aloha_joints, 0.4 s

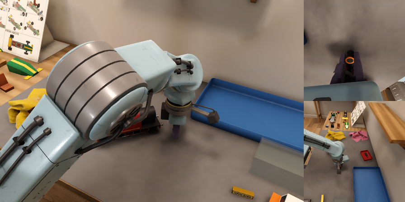R joints 48 39 43 94 -50 70 -127, 561 -188 34, -1 -1 -100, -92 -38 1, 19. Torso joints 357. Base. Camera 56 -373 563, 70 36 -62, 47 -88 2
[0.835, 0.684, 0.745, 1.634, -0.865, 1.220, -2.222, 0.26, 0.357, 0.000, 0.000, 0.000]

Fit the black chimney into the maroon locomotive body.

[0.807, 0.575, 0.791, 1.587, -0.833, 1.381, -2.327, 0.00, 0.357, 0.000, 0.000, 0.000]
